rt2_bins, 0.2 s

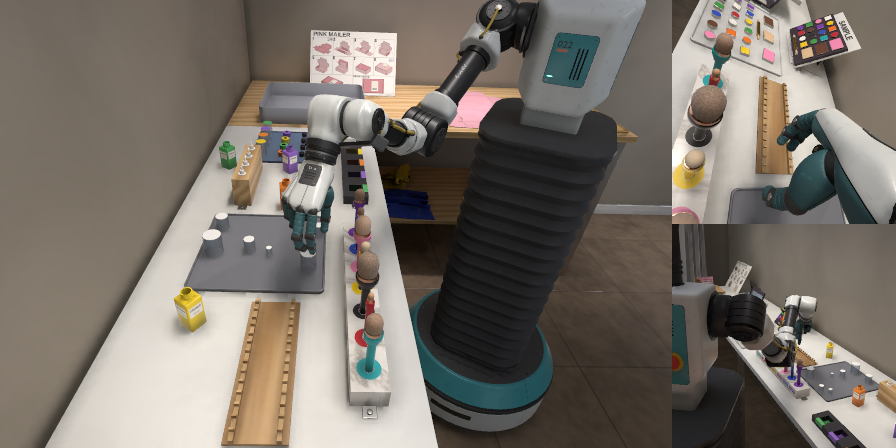R 648 -316 166, -2 3 -100, 100 10 -1, 52, tips 15 13 124, 24 80 126, 6 81 125, -10 40 66, -22 39 60. Base. Camera 1169 5 620, -72 -39 -57, -49 87 3

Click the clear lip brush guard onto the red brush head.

0 119 96 113 126 129 137 116 128 128 128 128 128 128 128 128 128 128 128 128 128 128 128 128 128 128
